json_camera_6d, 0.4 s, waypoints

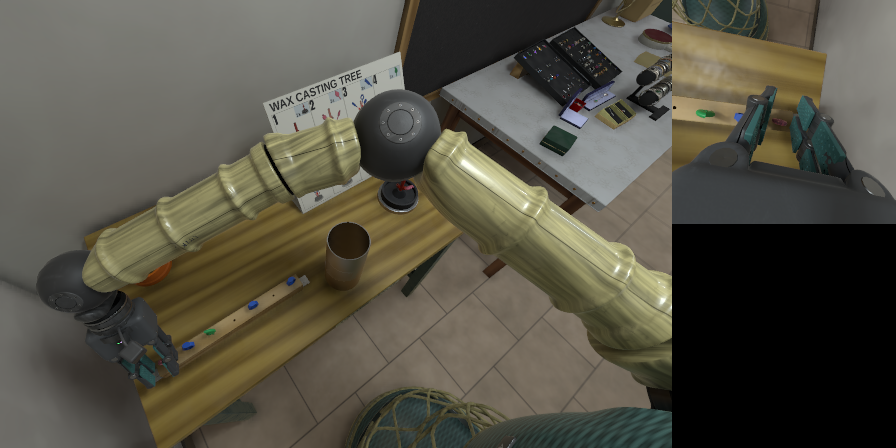R -329 263 562, 14 79 59, -88 38 -30, 30. Base. Camera 707, 6 -53 -85
{"arm": {"position": [-0.329, 0.263, 0.562], "rotation": [0.459, 0.477, -0.750, -0.877, 0.379, -0.296], "gripper": 0.030}, "base": [0.000, 0.000, 0.000]}

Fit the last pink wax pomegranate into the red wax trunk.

{"arm": {"position": [-0.329, 0.269, 0.572], "rotation": [0.464, 0.471, -0.750, -0.874, 0.384, -0.300], "gripper": 0.030}, "base": [0.000, 0.000, 0.001]}
